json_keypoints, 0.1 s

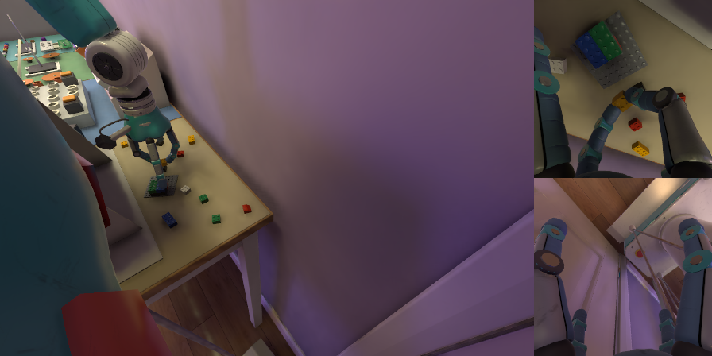R 122 -222 670, -1 0 -100, 0 100 0, 126, tips 0 -73 123, 72 0 123, 0 72 123, -72 0 123. L 228 514 849, 0 0 -100, -92 39 0, 12, tips 0 12 123, 89 0 115, 0 -13 123, -84 0 118. Base. Head 47 45. Camera 131 59 1188, 48 52 -71, 73 -68 0
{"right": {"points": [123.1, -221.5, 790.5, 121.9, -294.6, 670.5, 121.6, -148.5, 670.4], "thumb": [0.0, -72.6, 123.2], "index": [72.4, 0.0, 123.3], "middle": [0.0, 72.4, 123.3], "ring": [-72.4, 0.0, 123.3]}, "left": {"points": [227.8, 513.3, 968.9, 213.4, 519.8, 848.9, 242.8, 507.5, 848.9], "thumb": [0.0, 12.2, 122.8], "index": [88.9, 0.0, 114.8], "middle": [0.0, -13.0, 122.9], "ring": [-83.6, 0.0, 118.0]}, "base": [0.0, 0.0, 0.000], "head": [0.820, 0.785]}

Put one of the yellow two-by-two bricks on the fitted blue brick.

{"right": {"points": [122.9, -221.5, 790.5, 121.7, -294.6, 670.6, 121.5, -148.5, 670.5], "index": [72.3, 0.0, 123.3], "ring": [-72.3, 0.0, 123.3]}, "left": {"points": [206.5, 482.9, 967.8, 198.4, 488.6, 847.8, 215.2, 477.8, 847.8], "thumb": [0.0, 7.1, 120.5], "index": [89.5, 0.0, 114.6], "middle": [0.0, -5.5, 119.4], "ring": [-83.2, 0.0, 118.3]}, "base": [0.1, 0.0, 0.000], "head": [0.818, 0.784]}
